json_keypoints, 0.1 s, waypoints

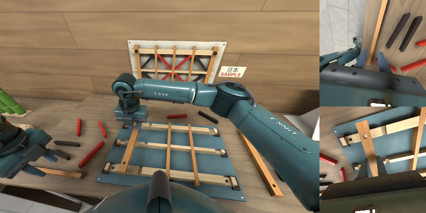R 399 100 75, 0 -1 -100, -12 -99 1, 21. L 253 361 77, 0 -1 -100, 99 -11 0, 32. Base. Head 0 40. Camera 114 0 442, 77 0 -64, 0 -100 0
{"right": {"points": [399.4, 101.5, 195.1, 401.8, 120.8, 74.9, 396.9, 79.6, 75.4]}, "left": {"points": [253.8, 362.5, 197.4, 279.4, 358.2, 77.4, 227.4, 364.2, 77.5]}, "base": [0.0, 0.0, 0.000], "head": [-0.002, 0.698]}

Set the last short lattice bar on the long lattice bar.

{"right": {"points": [402.2, 141.4, 190.2, 403.9, 152.0, 70.2, 401.0, 130.9, 70.2]}, "left": {"points": [254.5, 361.4, 197.8, 280.1, 356.9, 77.7, 228.1, 363.2, 77.8]}, "base": [-0.6, 0.1, 0.000], "head": [-0.004, 0.697]}
